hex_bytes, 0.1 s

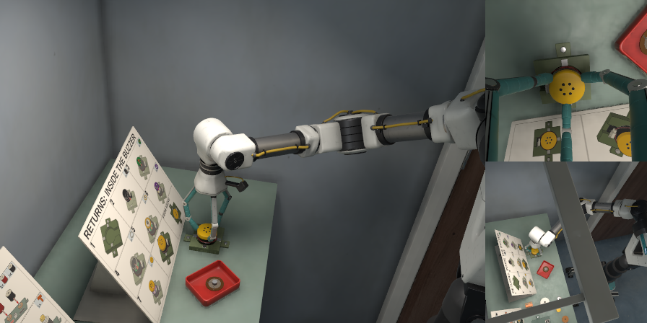R -18 904 966, 0 100 0, -70 0 -71, 47, tips 0 -28 198, 26 15 199, -27 16 199. Base. Camera 1749, 5 57 82, 100 -8 0

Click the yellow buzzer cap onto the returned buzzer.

7FA80A81A800800800D108008008008008008007F680C80A800800800
